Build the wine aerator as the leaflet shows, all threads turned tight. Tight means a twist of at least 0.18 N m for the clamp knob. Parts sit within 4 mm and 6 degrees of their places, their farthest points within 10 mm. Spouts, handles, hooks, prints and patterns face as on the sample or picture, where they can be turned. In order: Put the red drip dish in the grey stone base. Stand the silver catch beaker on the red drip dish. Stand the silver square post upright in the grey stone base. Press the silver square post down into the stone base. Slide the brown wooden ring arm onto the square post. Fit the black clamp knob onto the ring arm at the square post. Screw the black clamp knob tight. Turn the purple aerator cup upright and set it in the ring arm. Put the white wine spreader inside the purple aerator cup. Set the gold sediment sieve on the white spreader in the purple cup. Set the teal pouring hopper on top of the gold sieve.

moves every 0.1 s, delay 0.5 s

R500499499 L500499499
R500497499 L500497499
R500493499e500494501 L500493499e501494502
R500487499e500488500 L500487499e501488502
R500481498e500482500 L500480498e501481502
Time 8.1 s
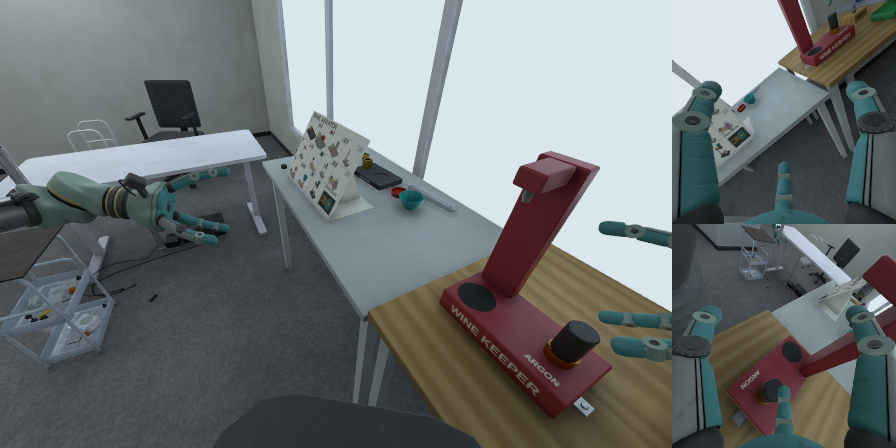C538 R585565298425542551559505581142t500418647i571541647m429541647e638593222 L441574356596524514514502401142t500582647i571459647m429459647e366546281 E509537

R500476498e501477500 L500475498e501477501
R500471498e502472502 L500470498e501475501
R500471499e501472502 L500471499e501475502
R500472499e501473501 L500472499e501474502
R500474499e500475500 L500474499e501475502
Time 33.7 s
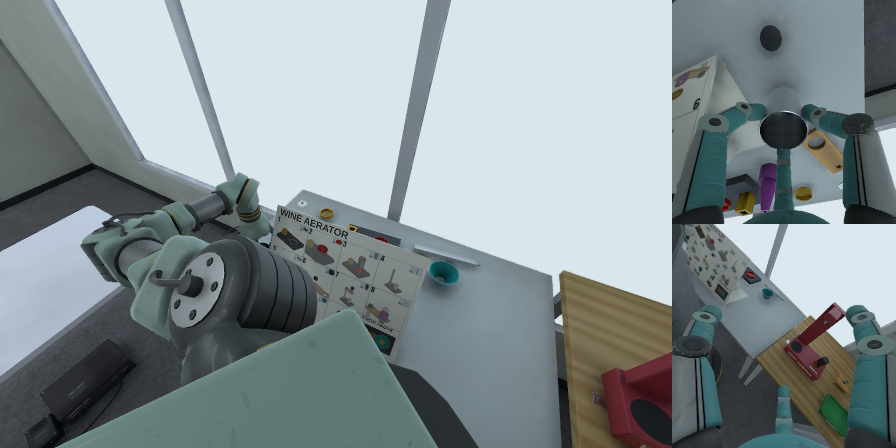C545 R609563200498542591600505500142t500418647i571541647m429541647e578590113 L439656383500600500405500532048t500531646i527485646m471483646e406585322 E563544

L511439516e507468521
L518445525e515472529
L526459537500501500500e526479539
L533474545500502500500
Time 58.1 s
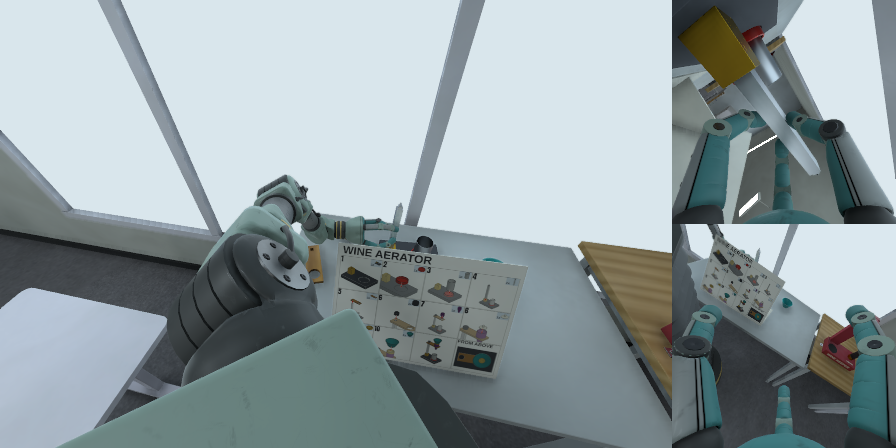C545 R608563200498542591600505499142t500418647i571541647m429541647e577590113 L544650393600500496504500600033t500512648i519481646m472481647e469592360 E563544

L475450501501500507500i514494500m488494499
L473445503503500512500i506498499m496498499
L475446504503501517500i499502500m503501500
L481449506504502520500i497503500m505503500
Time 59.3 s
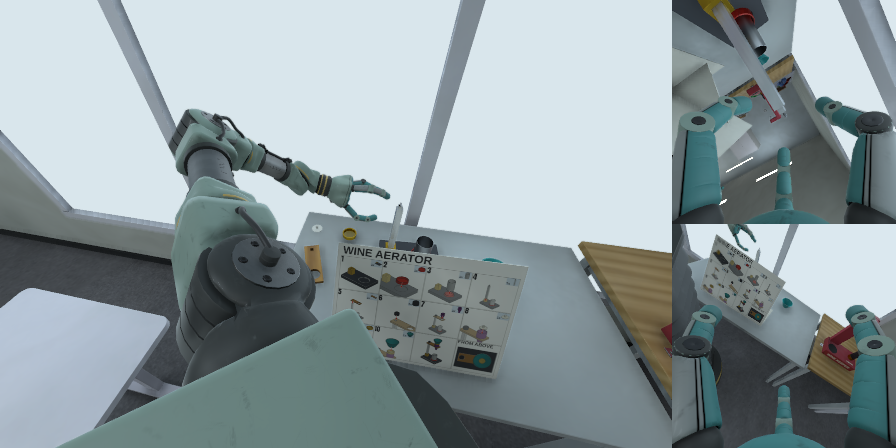C545 R608563200498542591600505500142t500418647i571541647m429541647e577590113 L529617398593536495507495600081t500548647i542476647m458475647e435553358 E563544

L518469510504501521500
L519466501504501522500
L519466489504502522500
L518469479504502523500
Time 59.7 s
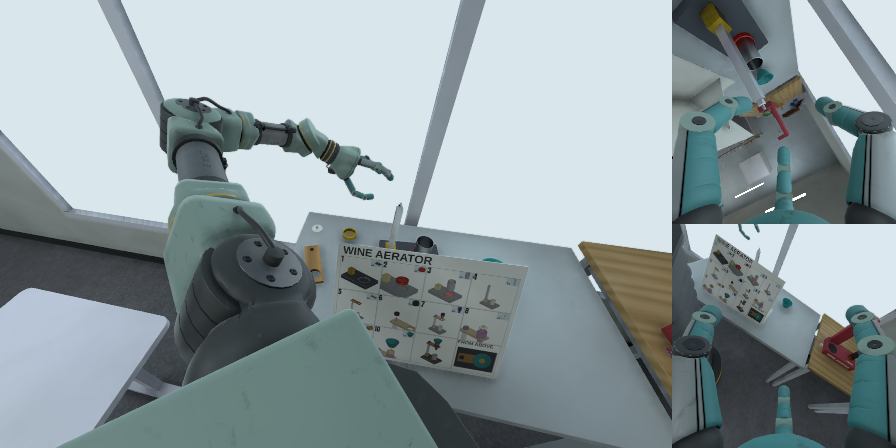C545 R608563200498542591600505499142t500418647i571541647m429541647e577590113 L531606405581558495511493599081t500548647i542476647m458476647e438551360 E563544

L518477470504503523500
L517488467504503523500
L514507470503503523500
L511524477502503523500
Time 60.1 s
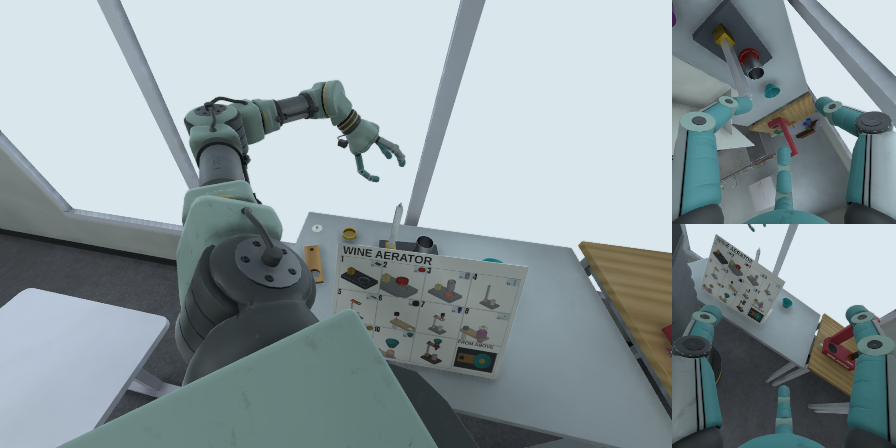C545 R608563200498542591600505499142t500418647i571541647m429541647e577590113 L538595408564577496516492598080t500548647i542476647m458476647e449556364 E563544

L508537484502503523500
L505544490502503522500
L503551494502503520500
L501557496501503517500
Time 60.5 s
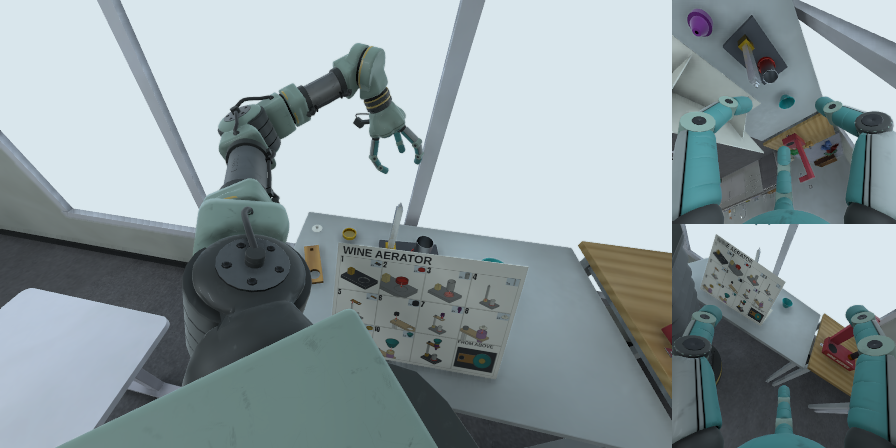C545 R608563200498542591600505499142t500418647i571541647m429541647e577590113 L543589399540592498521493597080t500548647i542476647m458476647e463556368 E563544

L500562498501502511500
L499561499500501506500
L499556499
L499547499
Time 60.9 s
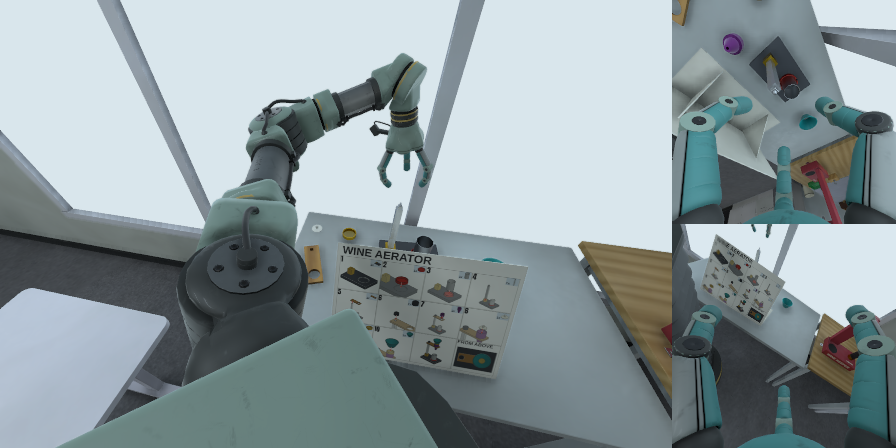C545 R608563200498542591600505499142t500418647i571541647m429541647e577590113 L546602393513599499526497597080t500548647i542476647m458476647e475559369 E563544

L499536499
L499525499
L499513499
hold
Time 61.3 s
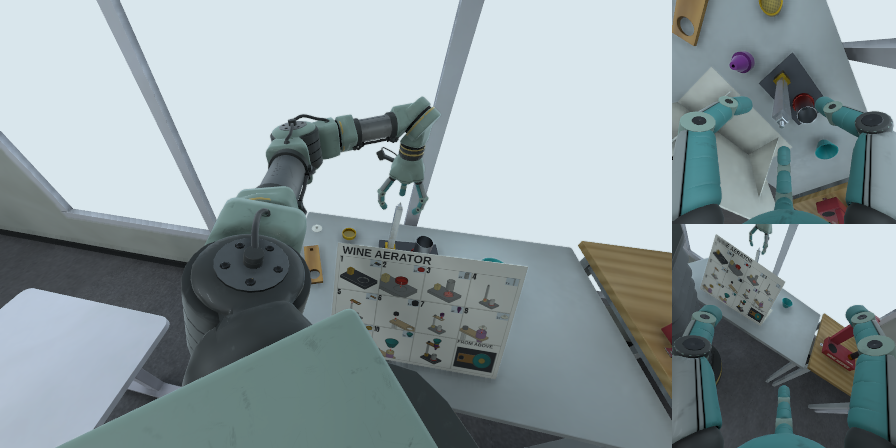C545 R608563200498542591600505499142t500418647i571541647m429541647e576591113 L546625393500600499528501596080t500548647i542476647m458476647e480567368 E563544

hold
hold
hold
hold
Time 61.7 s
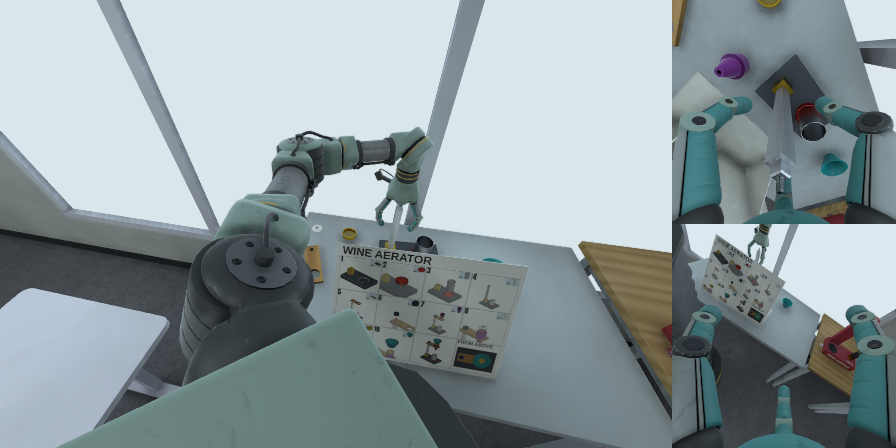C545 R608563200498542591600505500142t500418647i571541647m429541647e577591113 L546638393499600499528501596080t500548647i542476647m458476647e480572367 E563544

L499501499
L499504499
L499506499
L499507500
L499507500
L499507499
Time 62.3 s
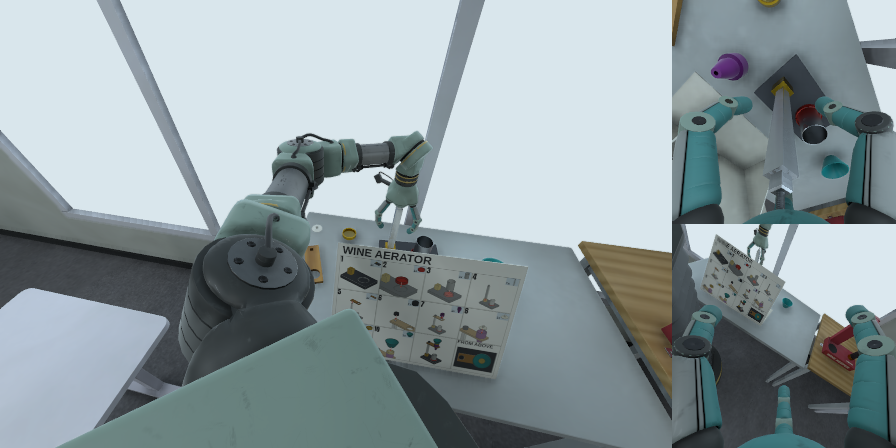C545 R608563200498542591600505500142t500418647i571541647m429541647e577591113 L546638393500600499528501596080t500548647i542476647m458476647e480572367 E563544

L500507499
L500507499
L499510499
L499512499
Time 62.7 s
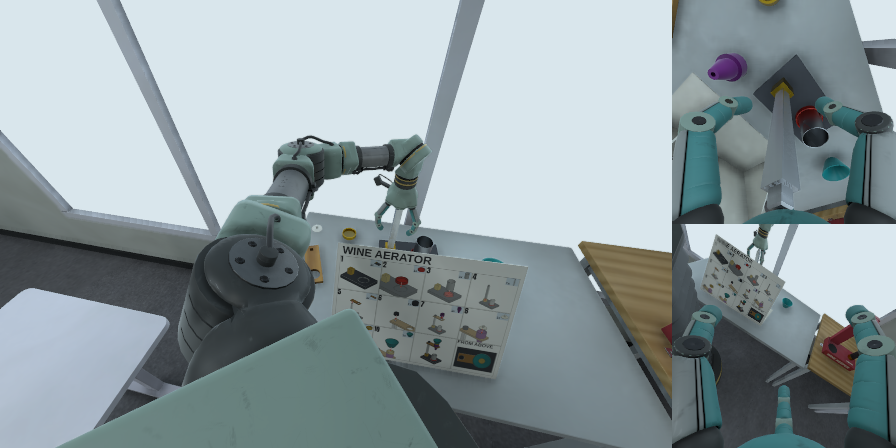C545 R608563200498542591600505500142t500418647i571541647m429541647e577591113 L546641393500600499528501596080t500548647i542476647m458476647e481574367 E563544

L499515499
L498516500
L498516500
L498516499
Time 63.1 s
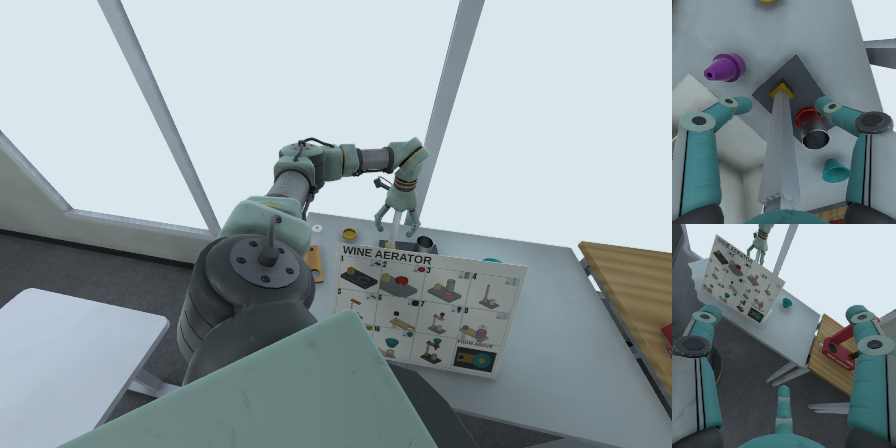C545 R608563200498542591600505500142t500418647i571541647m429541647e577591113 L546642393500600500528500596080t500548647i542476647m458476647e481575367 E563544

L498515499
hold
hold
L499498501
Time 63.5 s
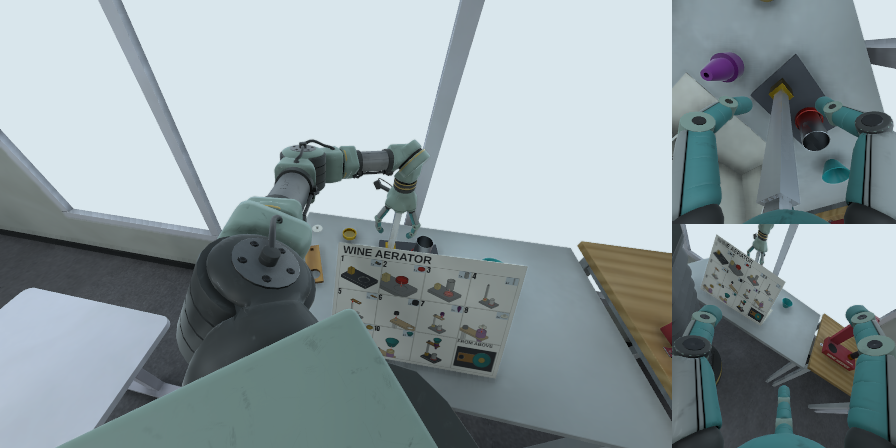C545 R608563200498542591600505500142t500418647i571541647m429541647e577591114 L547644394501600500528500596080t500548647i542476647m458476647e482576368 E563544

L498493500
L498478500
L498462498
L499449498
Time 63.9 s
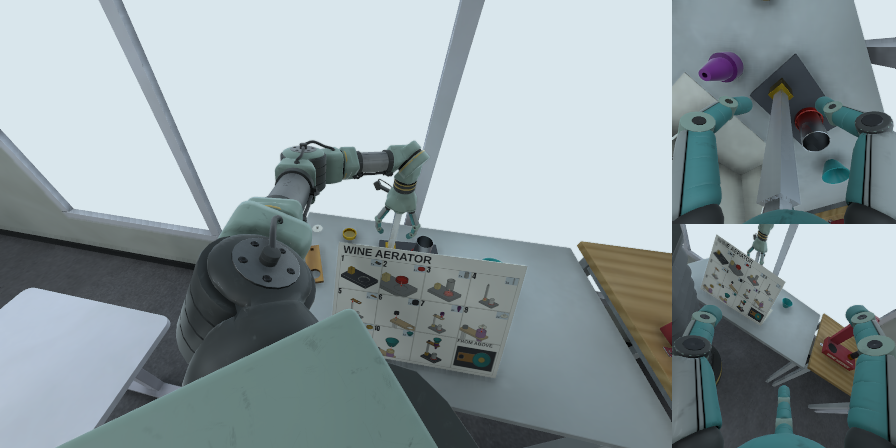C545 R608563200498542591600505500142t500418647i571541647m429541647e577590114 L547644394501600500528500596080t500548647i542476647m458476647e482576368 E563544

L498447498
L499452498
L500460499
L500470500
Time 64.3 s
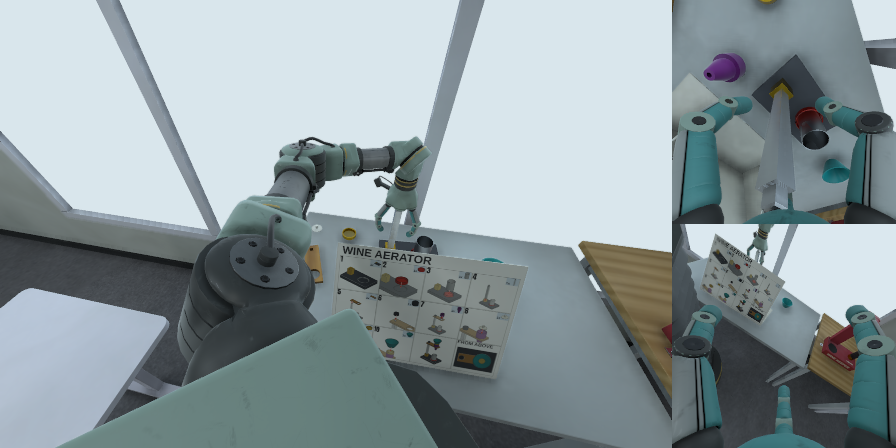C545 R608563200498542591600505499142t500418647i571541647m429541647e576590112 L546636392500600499528501596080t500548647i542476647m458476647e480572367 E563544

L500478501
L499487500
hold
hold
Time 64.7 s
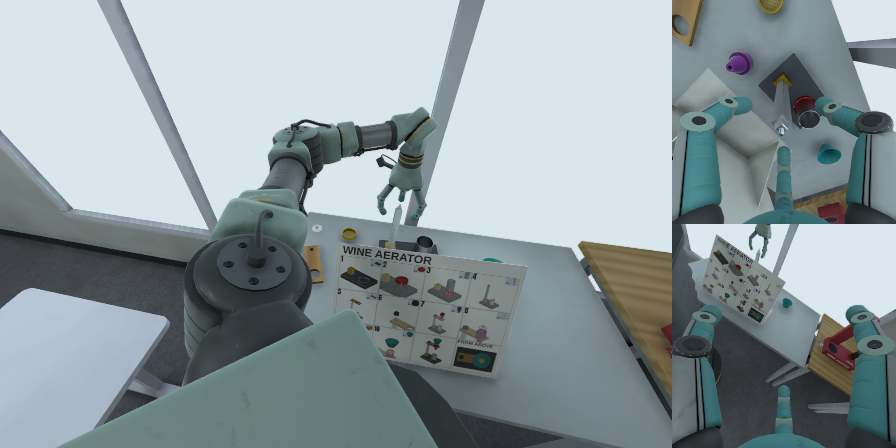C545 R608563200498542591600505500142t500418647i571541647m429541647e577591113 L546621393500600500528500596080t500548647i542476647m458476647e480565369 E563544

L499498499
hold
L500500499
L499510499
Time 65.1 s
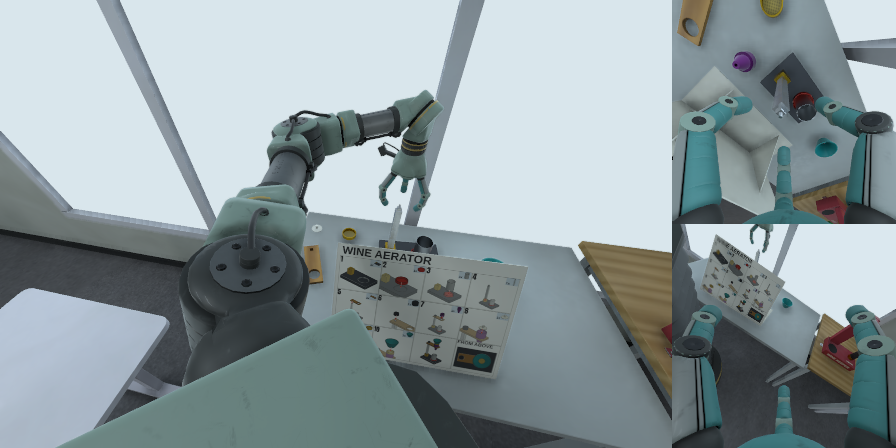C545 R608563200498542591600505500142t500418647i571541647m429541647e577590113 L546616393500600499528501596080t500548647i542476647m458476647e480562369 E563544

L499521499
L499535500
L499544500
L499546500
L499542499
L500532499
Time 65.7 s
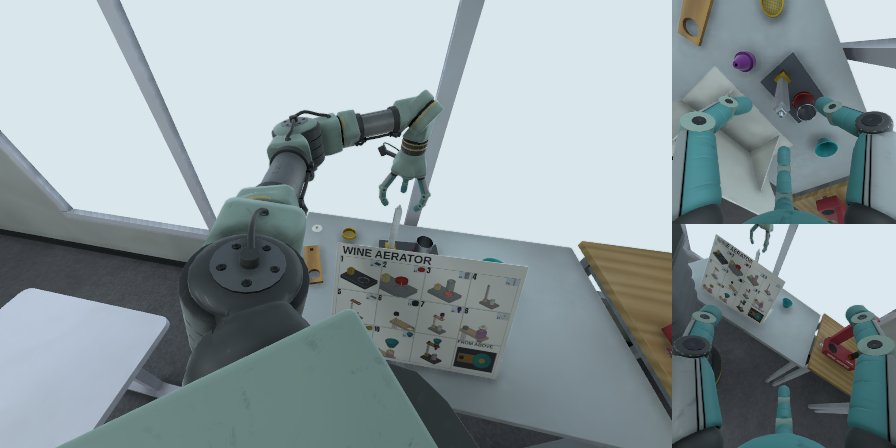C545 R608563200498542591600505500142t500418647i571541647m429541647e577590113 L546618393500600499528501596080t500548647i542476647m458476647e480564369 E563544

L499523499
L499515499
L499510499
L499508499
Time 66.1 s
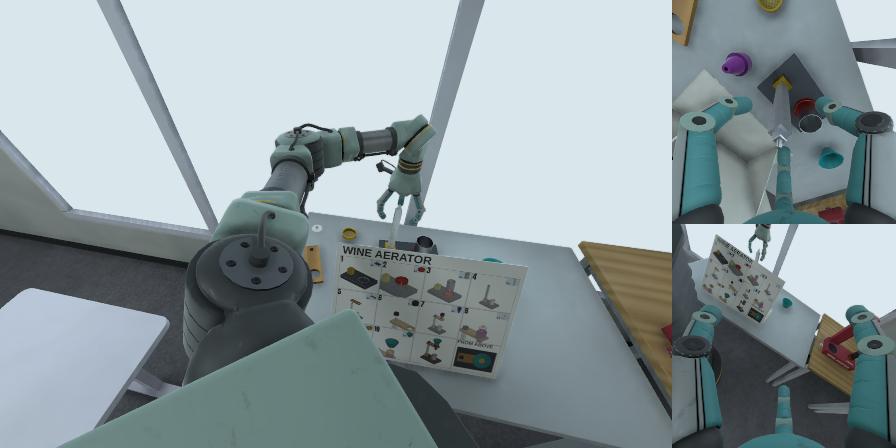C545 R608563200498542591600505500142t500418647i571541647m429541647e577590113 L546633393499600499528501596080t500548647i542476647m458476647e481571367 E563544

L499507499
hold
hold
L499501499
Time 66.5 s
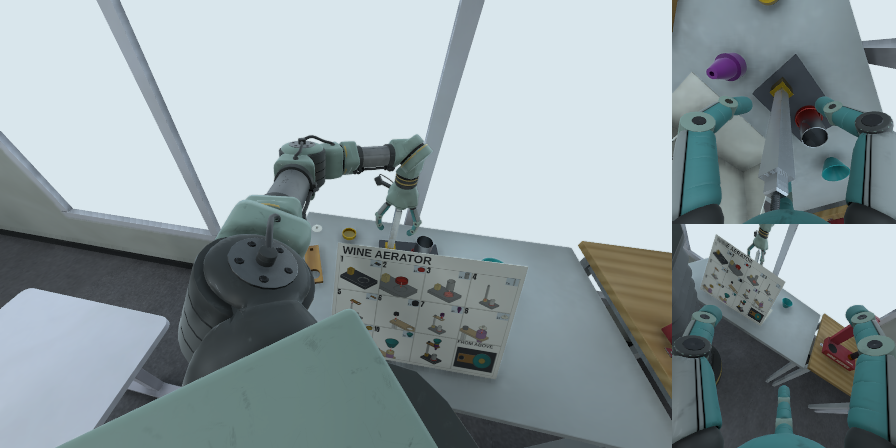C545 R608563200498542591600505500142t500418647i571541647m429541647e577590113 L546642393500600499528501596080t500548647i542476647m458476647e481574367 E563544

hold
hold
L499502499
L499505499
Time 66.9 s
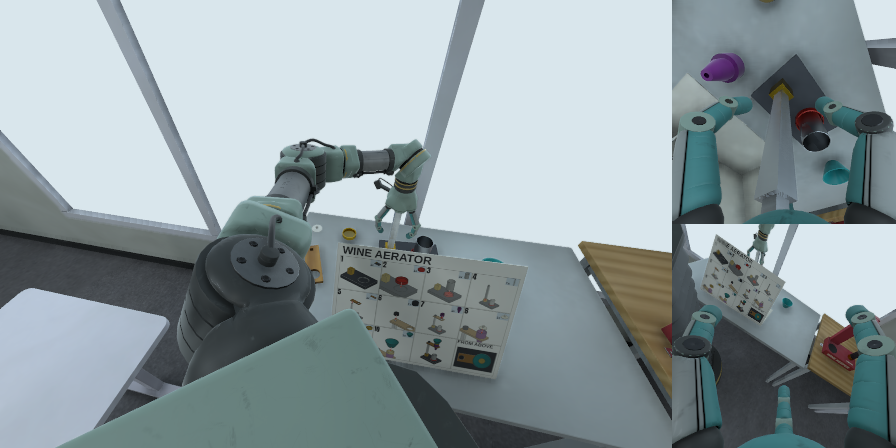C545 R608563200498542591600505500142t500418647i571541647m429541647e577591113 L546644393500600499528501596080t500548647i542476647m458476647e481575367 E563544

L499508499
L498511499
L498513499
L498516500
L498518500
L497519500
L497520500
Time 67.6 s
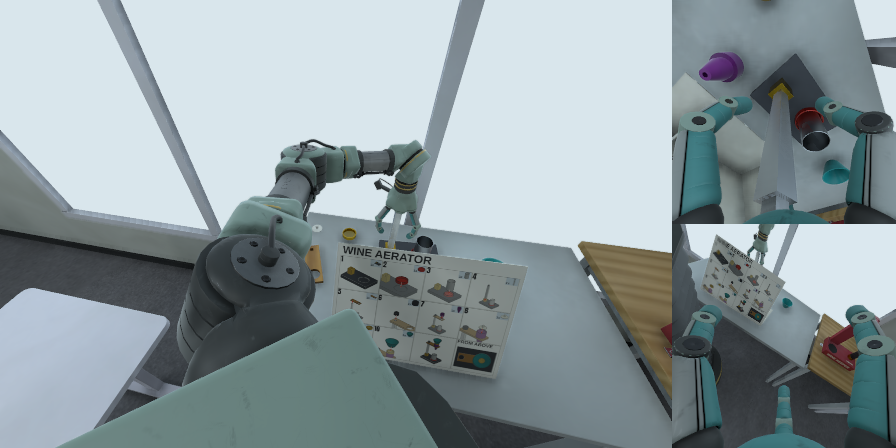C545 R608563200498542591600505500142t500418647i571541647m429541647e577591113 L547644393501600500528500596080t500548647i542476647m458476647e482575367 E563544

L497521500
hold
L496521499500501502500
hold
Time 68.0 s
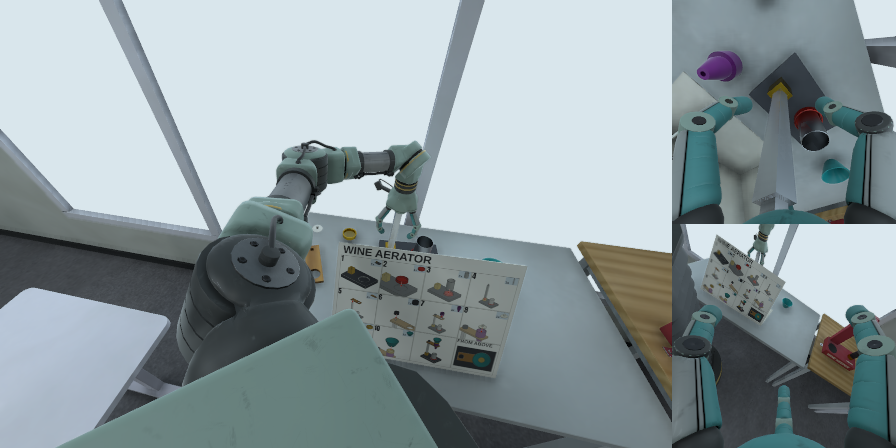C545 R608563200498542591600505500142t500418647i571541647m429541647e577591115 L548644394501600500528500596080t500548647i542476647m458476647e483576368 E563544

L496522499
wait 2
L498501501
L497498500
L498483500
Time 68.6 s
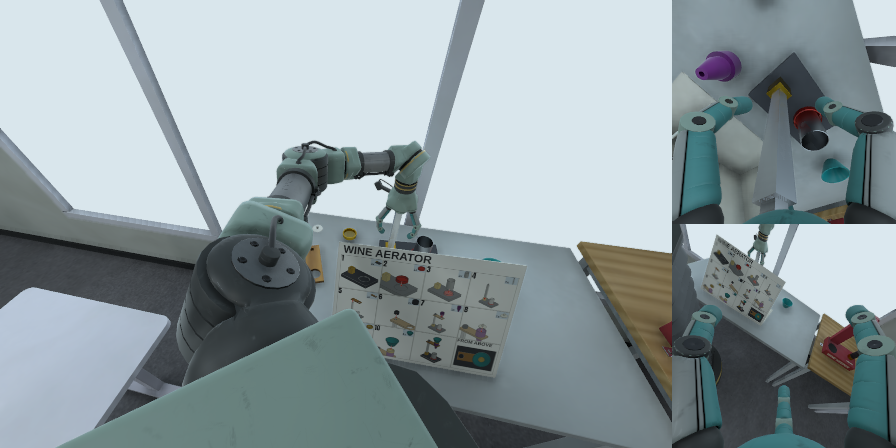C545 R608563201498542591600505500142t500418647i571541647m429541647e578590115 L548644395502600500528500596080t500548647i542476647m458476647e483576368 E563544

L498465499
L498448498
L498443497
L499449498
L500458499
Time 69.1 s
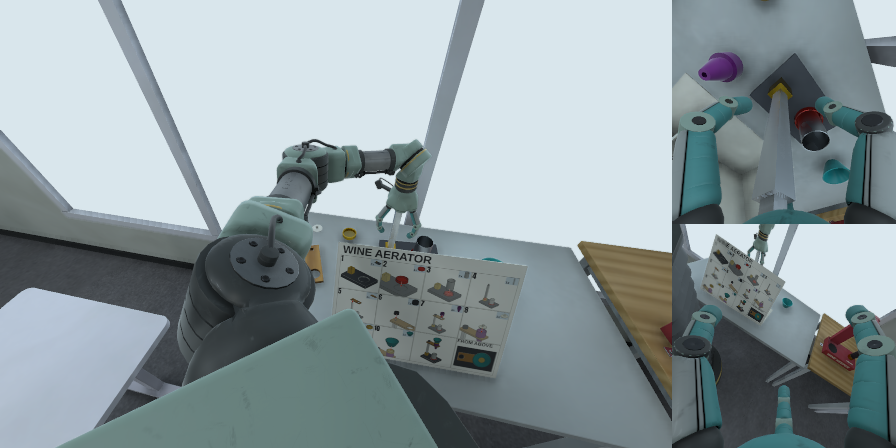C545 R608563200498542591600505499142t500418647i571541647m429541647e577590113 L547643393500600499529501596080t500548647i542476647m458476647e482574367 E563544

L500468500
L500476500
L499486500
hold
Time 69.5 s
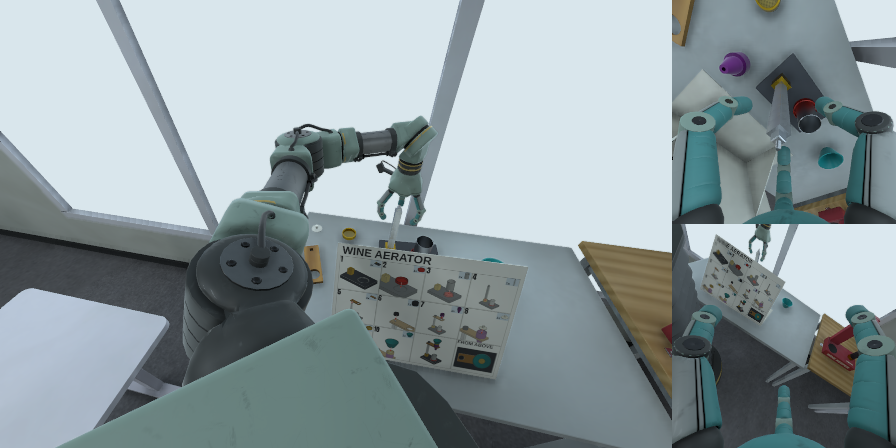C545 R608563200498542591600505500142t500418647i571541647m429541647e577591113 L547625393500600500529500596080t500548647i542476647m458476647e480566368 E563544

hold
L499499499
hold
L499497499t500502500i501499500m498499500
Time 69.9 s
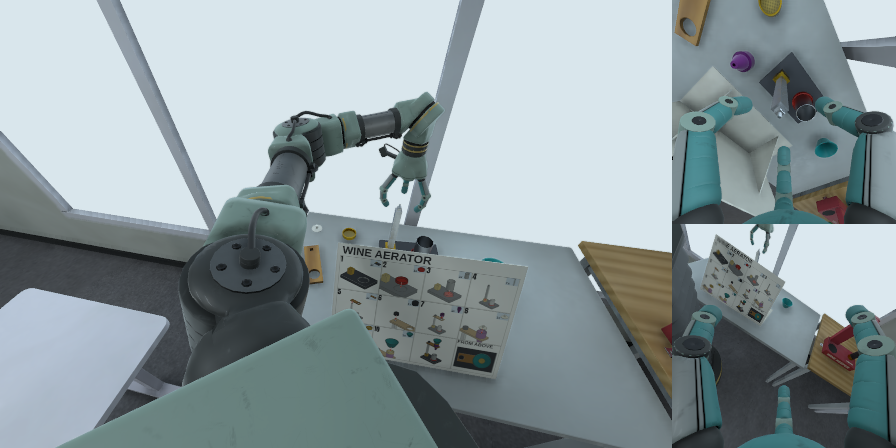C545 R608563200498542591600505499142t500418647i571541647m429541647e577590113 L547616393500600500529500596080t500548647i542476647m458476647e480562369 E563544

L495489499
L487483500
L470492501500498500500
L454509501500496500500
L443525502500494500500
L441531502500492500500
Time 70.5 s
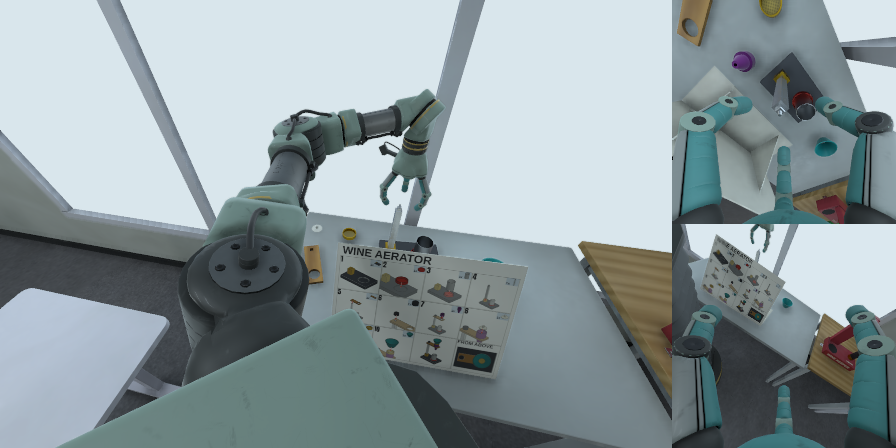C545 R608563200498542591600505500142t500418647i571541647m429541647e577590113 L547615393500600500529500596082t500549647i542476647m458476647e480561369 E563544

L441533503500490499500
L442534502500489500500
L442534502500489500500
L443534501500489500500
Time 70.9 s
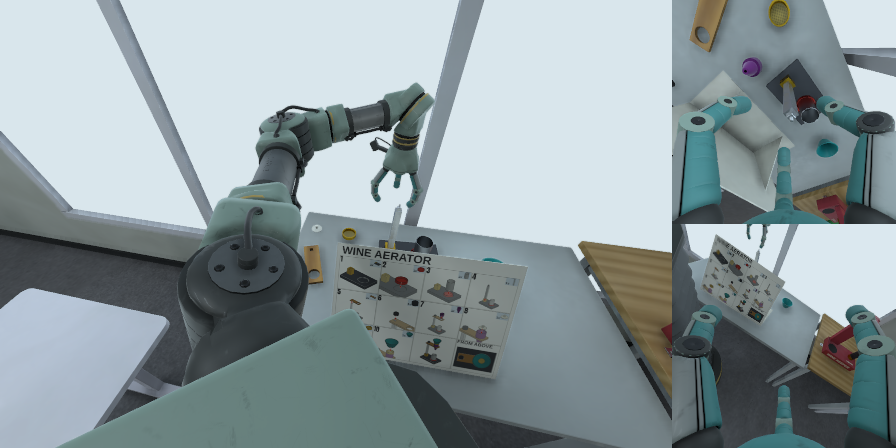C545 R608563200498542591600505500142t500418647i571541647m429541647e576591113 L535615393500600500526500597083t500550647i543475647m457475647e467561368 E563544

L443535502500489500500
L444537502500489500500
L447541502500489500500
L451544502500489499500
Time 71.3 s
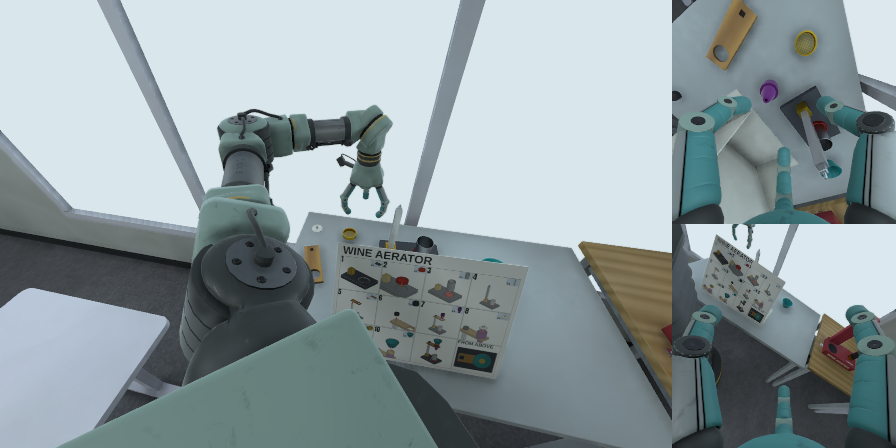C545 R608563200498542591600505500142t500418647i571541647m429541647e577590113 L515627394500600500514500599084t500550647i543475647m457475647e450558364 E563544

L457549501500489499500
L465553501500491500500
L476552500501493500500
L487548500501496500500
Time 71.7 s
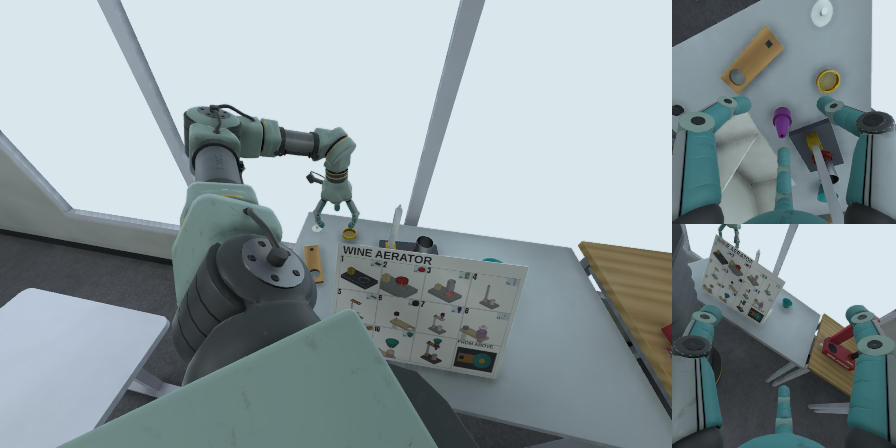C545 R608563200498542591600505500142t500418647i571541647m429541647e577590113 L493642396500600500499500600084t500550647i543475647m457475647e440553360 E563544

L494538500501498500500
L498528499
L499515499
hold
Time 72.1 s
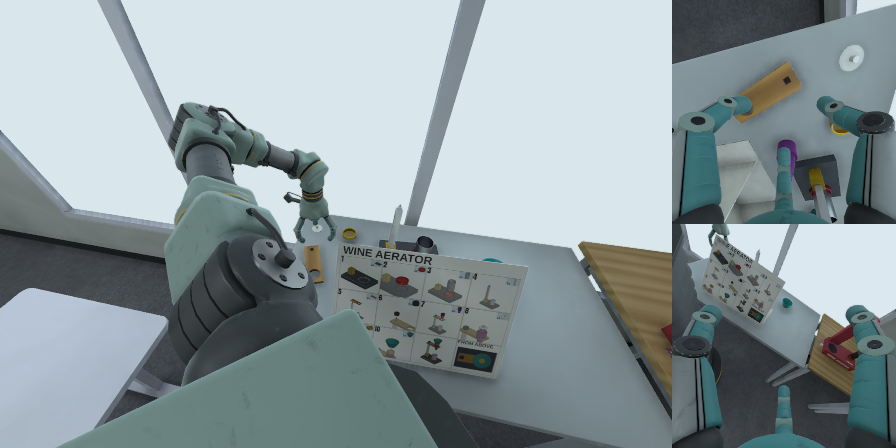C545 R608563200498542591600505500142t500418647i571541647m429541647e577590113 L480659396500600499488501599084t500550647i543475647m457475647e440556361 E563544

hold
hold
L499505499t500496500i497502500m504502500
L499510499t500495500i496503500
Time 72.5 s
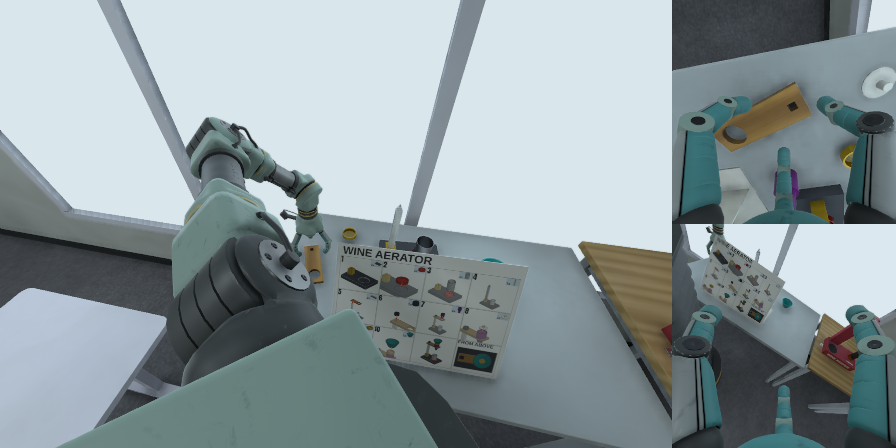C545 R608563200498542591600505499142t500418647i571541647m429541647e577590113 L478673396500600500485500599084t500550647i543475647m457475647e444562362 E563544

L499514499t500495500i496503500m504503500
L500512499t500495500i496503500m504503500
L500507499t500495500i495502500m504503500
Lt500495500i495502500m505502500
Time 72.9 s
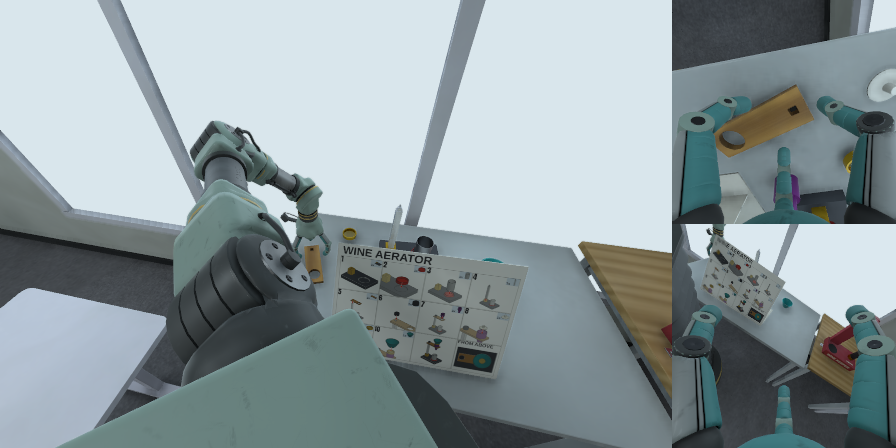C545 R608563200498542591600505500142t500418647i571541647m429541647e577590113 L478674396500600500485500599080t500548647i542476647m458476647e445563362 E563544

Lt500495500i495502500m505502500
Lt500494500i496503500m505502500
Lt500494500i496503500m505503500
Lt500499500i495503500m500501500
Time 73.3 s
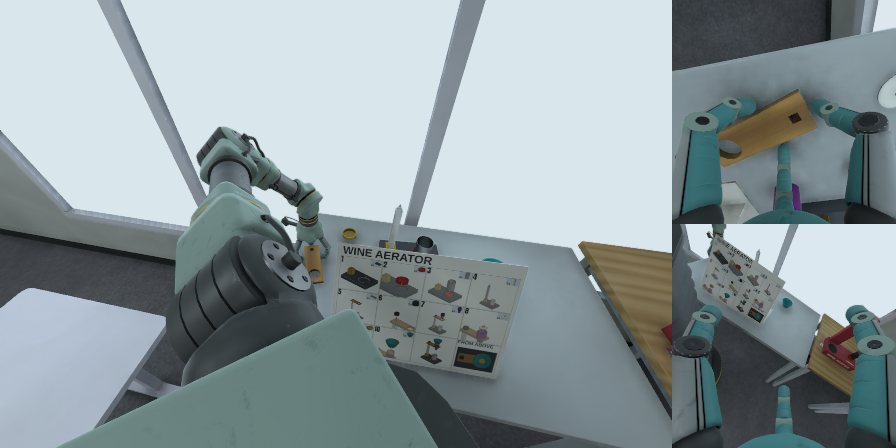C545 R608563200498542591600505500142t500418647i571541647m429541647e577590113 L478679396500600500485500599070t500543647i538479647m462479647e447566362 E563544

Lt500495498i492504498m507504498
Lt500489496i485508495m515508495
L499500500500500500500t500484494i480511492m522511492
Lt500485496m521511493
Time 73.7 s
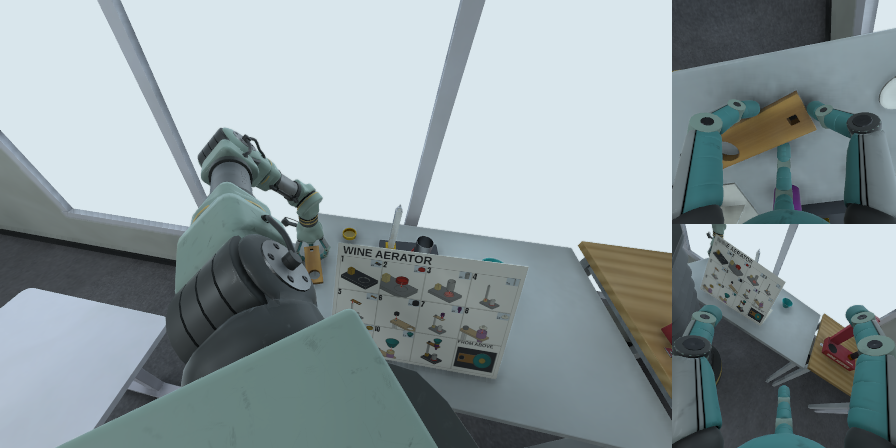C545 R608563200498542591600505500142t500418647i571541647m429541647e577590113 L478679396500600500485500599060t500536647i534480647m466480647e447566362 E563544

hold
L499497499
L499487499t500487496
L500474499i480509494
L500457500500497500500
